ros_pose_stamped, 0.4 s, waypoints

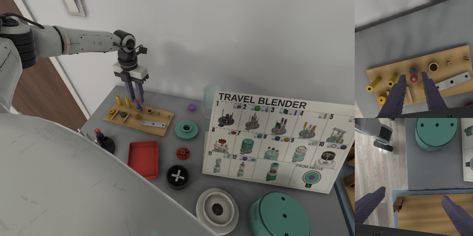R 371 -319 963, 0 0 -100, 98 18 0, 128. L 482 523 839, -1 0 -100, 20 -98 0, 34. Base. Head 36 49. Camera 133 46 1358, 53 39 -75, 59 -81 0
right_pose: {position: {x: 0.3715, y: -0.3185, z: 0.9633}, orientation: {x: -0.640, y: -0.768, z: 0.001, w: 0.000}}
right_gripper: {position: 0.1280}
left_pose: {position: {x: 0.4821, y: 0.5229, z: 0.8386}, orientation: {x: -0.995, y: -0.100, z: 0.004, w: 0.001}}
left_gripper: {position: 0.0345}
base: {forward: 0.0000, left: 0.0000, turn_left: 0.000}
head: {pan: 0.630, tilt: 0.855}

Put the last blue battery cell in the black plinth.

right_pose: {position: {x: 0.3714, y: -0.3182, z: 0.9634}, orientation: {x: -0.640, y: -0.768, z: 0.002, w: 0.001}}
left_pose: {position: {x: 0.4813, y: 0.5232, z: 0.8335}, orientation: {x: -0.995, y: -0.096, z: -0.001, w: 0.000}}
left_gripper: {position: 0.0005}
base: {forward: 0.0001, left: 0.0001, turn_left: 0.001}
